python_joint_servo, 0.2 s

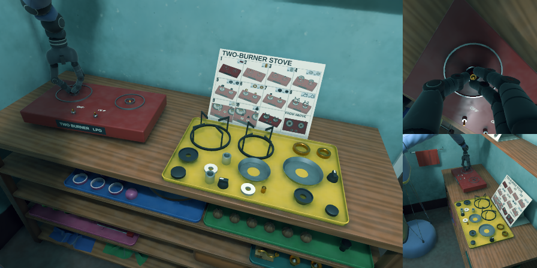R joints 109 -18 -140 72 -39 33 -126, 797 264 106, -1 -1 -100, 69 -72 0, 1, tips 0 -11 176, 15 17 178, -15 9 178. Torso joints 745. Base. Camera 14 -562 677, 75 24 -61, 33 -94 5
arm.servo_j([1.903, -0.322, -2.445, 1.265, -0.679, 0.569, -2.201])
arm.gripper.move(0.001)
arm.move_thumb(0.000, -0.011, 0.176)
arm.move_index(0.015, 0.017, 0.178)
arm.move_middle(-0.015, 0.009, 0.178)
torso.move(0.745)
base.move(0.000, 0.000, 0.000)

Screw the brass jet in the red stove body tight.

arm.servo_j([1.847, -0.280, -2.337, 1.236, -0.830, 0.508, -1.859])
arm.gripper.move(0.000)
arm.move_thumb(0.000, -0.008, 0.175)
arm.move_index(0.015, 0.014, 0.177)
arm.move_middle(-0.015, 0.009, 0.177)
